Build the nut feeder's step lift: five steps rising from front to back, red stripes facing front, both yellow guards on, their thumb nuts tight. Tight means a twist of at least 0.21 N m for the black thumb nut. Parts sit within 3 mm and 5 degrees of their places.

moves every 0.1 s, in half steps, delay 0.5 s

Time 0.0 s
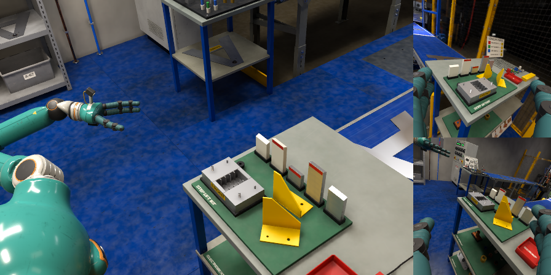C540 R477702359509515598594466496126t500425646i512574647m488574647e434753279 L419694508598506483484480403126t500575645i512426647m488426647e297707485

hold
R498492499e493484487 L498492499e508534506
R497474500500500497500e483454469 L497474498501500498500e525580514
R497462500e478436466 L496460499501500496500e543594523
R500466500e477438475 L499464502e553584526
R503484500500500503500e479458481 L503482502500500503500e562572525
R506502499e485480486 L506498502499498504500e554558518
L503504502e530532507
R500500500 Le508506503
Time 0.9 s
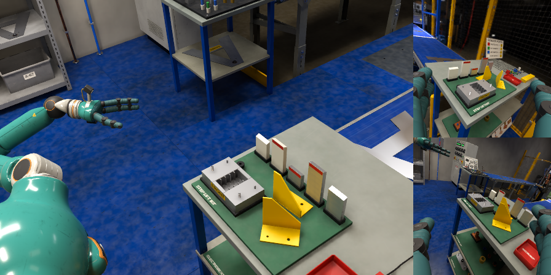C540 R477698359509515598594465496126t500425646i512574647m488574647e432748276 L419690508598505482484480403126t500575645i512426647m488426647e299716487

hold
hold
E495506
E477527
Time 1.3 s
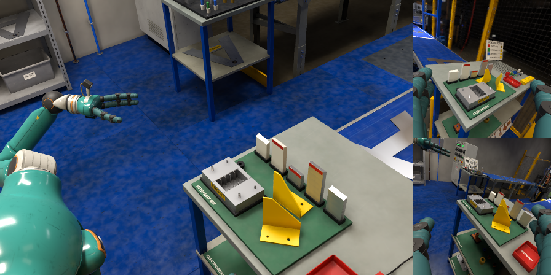C540 R477696359509515598594466497126t500425646i512574647m488574647e428739272 L420688508598506483484479403126t500575645i512426647m488426647e311732491

E452557
E429584
E420595
E429584
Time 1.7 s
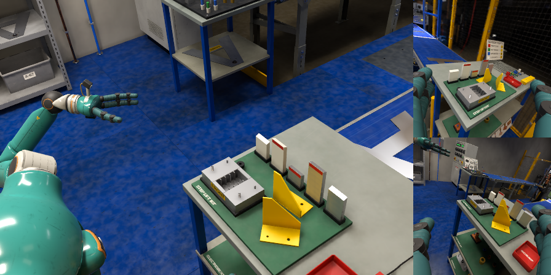C540 R477695359509515598594466497126t500425646i512574647m488574647e428739272 L419688508598506483485480403126t500575645i512426647m488426647e312733492

E454554
hold
hold
hold
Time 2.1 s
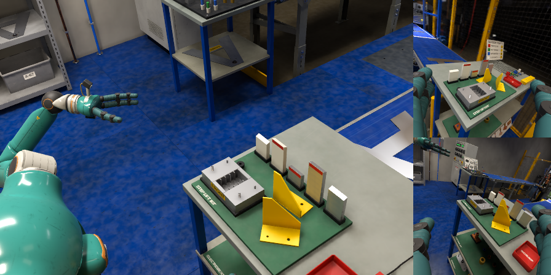C540 R477695359509515598594466497126t500425646i512574647m488574647e428739272 L419688508598506483484480403126t500575645i512426647m488426647e312733492

hold
hold
hold
B501500501
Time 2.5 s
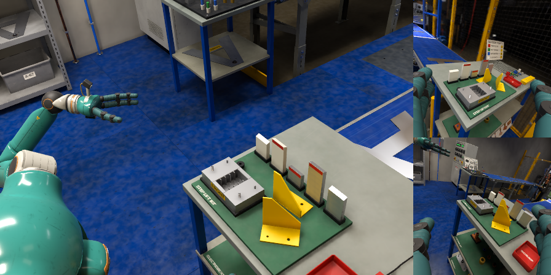C540 R477695359509515598594466497126t500425646i512574647m488574647e428739272 L419688508598506483484480403126t500575645i512426647m488426647e312733492

B507501507
B520502519
B534504533
R512504503499500502500 B546505545
B554507553
B558508558
B559508559
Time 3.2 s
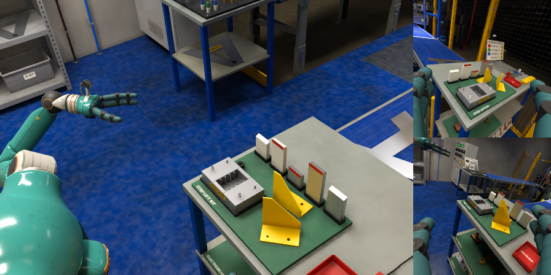C540 R478695360508515599594466497126t500425646i512574647m488574647e430739272 L419687509598506484485480403126t500575645i512426647m488426647e313733492

B557508556
B551507550
B541505542
B529503530
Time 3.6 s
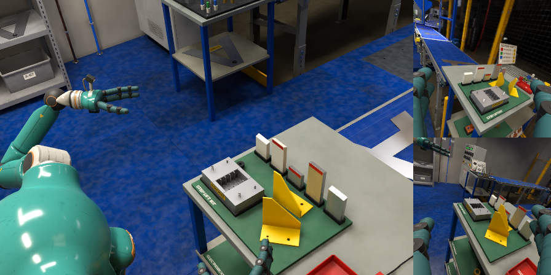C540 R498695380496515599594467509126t500425646i512574647m488574647e462739287 L421688520600506496498480402126t500575645i512426647m488426647e317733490

B515502516
hold
hold
R495498497
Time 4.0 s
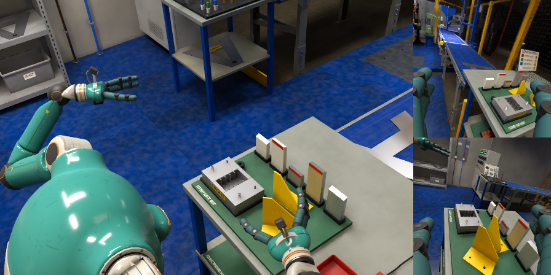C540 R521696412479515597591467525126t500425646i512574647m488574647e500739313 L421688537599507513514480403126t500575645i512426647m488426647e323733488

hold
hold
hold
hold
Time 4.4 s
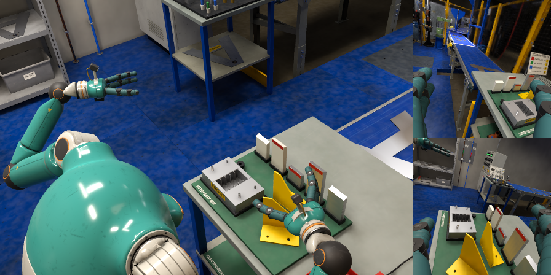C540 R527696424473515595589467530126t500425646i512574647m488574647e512739324 L420688542598507519520480404126t500575645i512426647m488426647e325733488

hold
R502500501
R506502502499504497500
R515502503498508492500
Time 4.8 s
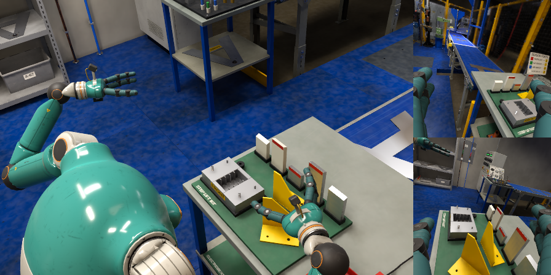C540 R526695423474515595589467530126t500425646i512574647m488574647e512739323 L420688541598506519520480404126t500575645i512426647m488426647e325733488

R522504503496510488500
R528504505494512484500
R535504505495516479500
R544502503492520476500e507474483
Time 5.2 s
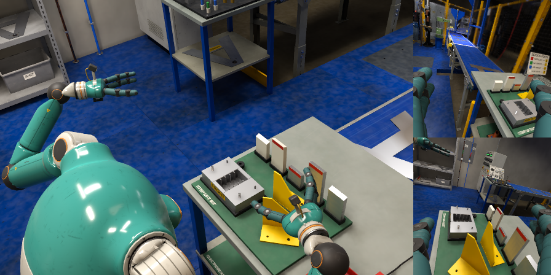C540 R526695423474515595589467530126t500425646i512574647m488574647e512739323 L420688541598506519520480404126t500575645i512426647m488426647e325733488

R549500502493522471500e506468480
R556496499492524466500e508468481
R564490498494526459500e507468483
R571482495494526452500e508464481
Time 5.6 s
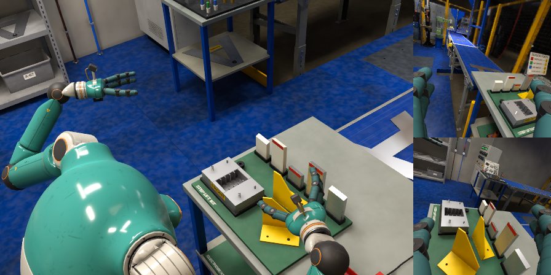C540 R531696424482519596588460525126t500425646i512574647m488574647e513737322 L419688541598506519520480404126t500575645i512426647m488426647e325733488

R573470492494528445500e506462480
R577458490498528436500e504464481
R577442487503524425500e500468483
R571434485503522417500e497474483
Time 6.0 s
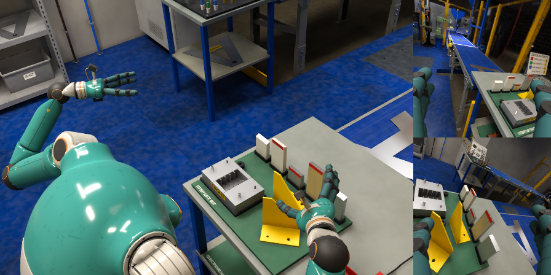C540 R542696424502526597580442514126t500425646i512574647m488574647e514731319 L419688541598506519520480404126t500575645i512426647m488426647e325733488

R556428485503518415500e497478486
R542428485500516411500e496482488
R528430483497516406500e495486487
R508428484494516399500e495484489
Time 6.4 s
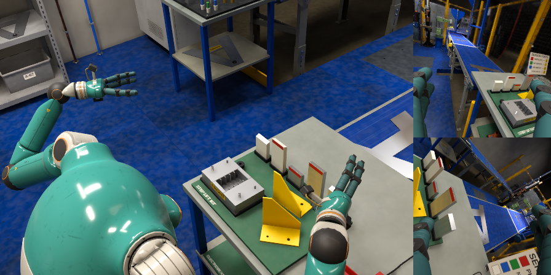C540 R559690423532522592551414502126t500425646i512574647m488574647e516722315 L419688541598506519520480404126t500575645i512426647m488426647e325733488

R492432487490516394500e495486489
R472438491485518388500
R453450497482516384500
R437466503478516376500
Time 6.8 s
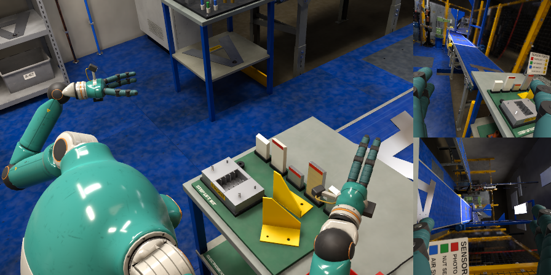C540 R573674420549493587489401498126t500425646i512574647m488574647e515717312 L420688541598506519520480404126t500575645i512426647m488426647e325733488

R426484513476516372500
R423502517473514373500
R428516521472514377500
R437528522474514383500
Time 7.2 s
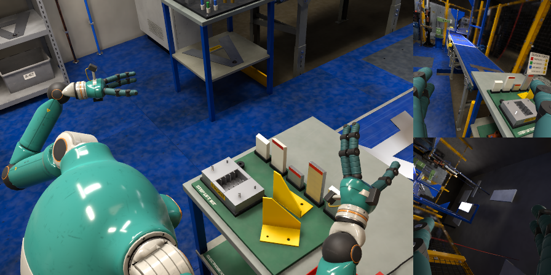C540 R571658417540462583421439510126t500425646i512574647m488574647e514713309 L420688541598506519520480404126t500575645i512426647m488426647e325733488

R448538520475512384500
R459546518474510385500
R469554513475506391500
R480560508475504395500
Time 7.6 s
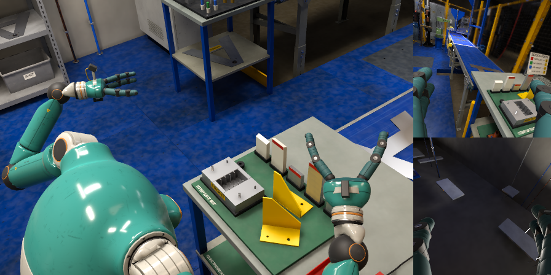C540 R555654419507454588408531524126t500425646i512574647m488574647e514707308 L420688541598506519520480404126t500575645i512426647m488426647e325733488

R492564504473500402500
R503564499473498409500
R512562493472494413500e505478503
R518558488472492420500e505486503
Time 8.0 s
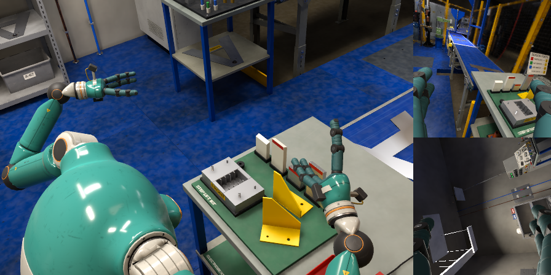C540 R542663423484476596470594518126t500425646i512574647m488574647e515702308 L420688541598506519520480404126t500575645i512426647m488426647e325733488

R526554484473492426500
R530548481473492433500
R532540478473492440500
R530534477474492449500e500486500
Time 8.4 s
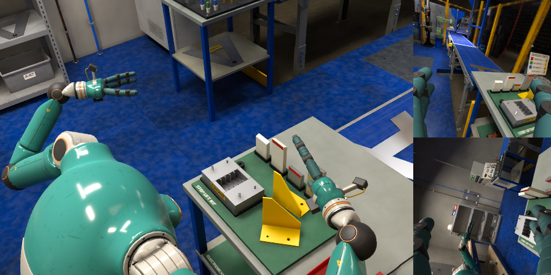C540 R540678424479510597543590500126t500425646i512574647m488574647e516696307 L419688541598506519520480404126t500575645i512426647m488426647e325733488

R529530479477492455500e500490500
R528524480480492462500e500490500
R525518481481494468500e500490500
R520512485484496474500e500492500
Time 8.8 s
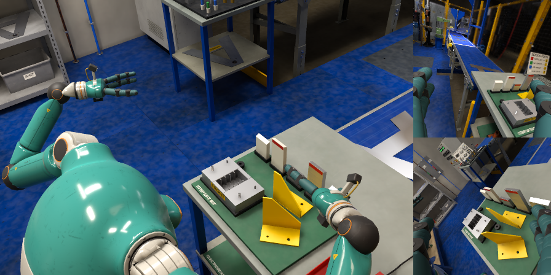C540 R545690421487540591585551490126t500425646i512574647m488574647e517693308 L420688541598506519520480404126t500575645i512426647m488426647e325733488

R515508489488496482500
R510506492492498490500
R506504495496500495500
hold
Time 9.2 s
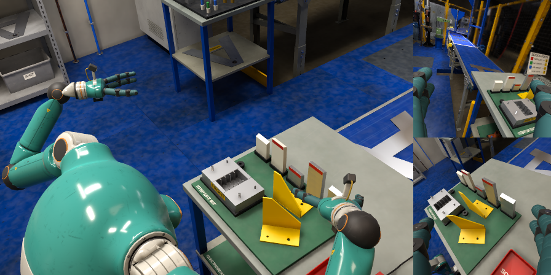C540 R552698416499557582598517490126t500425646i512574647m488574647e517690308 L420688541598506519520480404126t500575645i512426647m488426647e325733488

hold
hold
R496506524496496499500t500507500i500494500m500493500
R494510544490492500500t500512500i500488500m500488500
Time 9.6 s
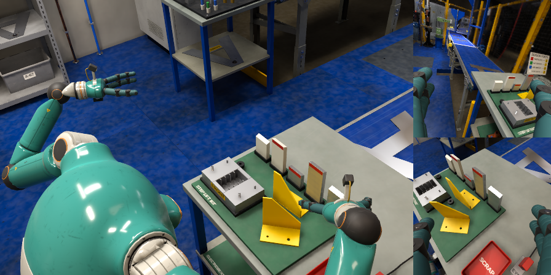C540 R556700413506564577600501492126t500425646i512574647m488574647e517688308 L420688541598506519520480404126t500575645i512426647m488426647e325733488

R497506547490492500500t500511500i500489500m500489500e528460534
R498506538490494500500t500509499i500490499m500490499e539504539
R497508537490494500500t500507500i500489500m500489500e543530544
R496508538490492500500t500506500i500489500m500489500e545538550
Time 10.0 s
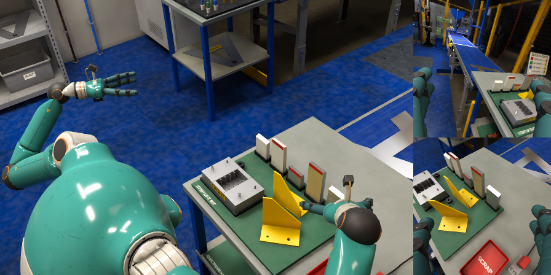C540 R556700413506564576600500492126t500425646i512573647m488573647e517688308 L420688541598506519520480404126t500575645i512426647m488426647e325733488

R495508540490492500500t500506500i500488500m500488500
R494512552483488500500t500506500i500489500m500489500
R490512571474480499500t500507500i500489500m500489500
R489518587468476497500t500508500i500488500m500488500
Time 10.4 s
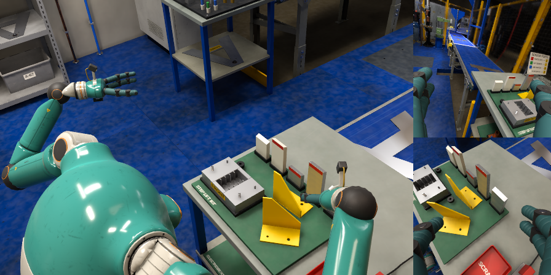C540 R555702423501571571600500498102t500439646i512559647m488558647e523682315 L420688542598506519520480404126t500575645i512426647m488426647e325733488

R489518594466474494500t500509500i500488500m500488500
R487516593464472492500t500509500i500488500m500488500
R486516592463472490500t500509500i500488500m500488500
R486518592465474488500t500511500i500495500m500494500
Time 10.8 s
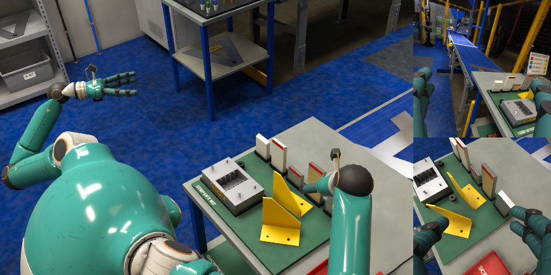C540 R554705433495578562600500507081t500447646i512545647m488544647e533689328 L419687541598506519520480404126t500575645i512426647m488426647e325733488

R487520593467474487500t500512500i500495500m500495500
R486520595470474484500t500512500e471452635
R486520595472476484500t500503499i500495499m500495499e457452630
R488526589477480484500t500512496i500489497m500489497
